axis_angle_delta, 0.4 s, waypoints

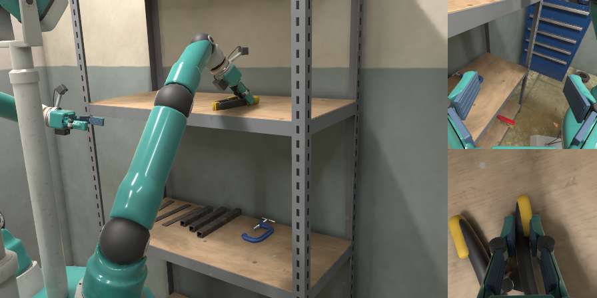R 629 -346 521, 52 -43 -74, -64 -77 0, 15. L 426 80 474, 8 -99 -15, -99 -9 8, 96. Camera -725 -668 717, 93 28 -25, 28 -96 -4

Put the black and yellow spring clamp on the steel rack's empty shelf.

right position: -0.1 -0.1 -0.1; gripper: 4.2
left position: 0.0 0.0 0.0
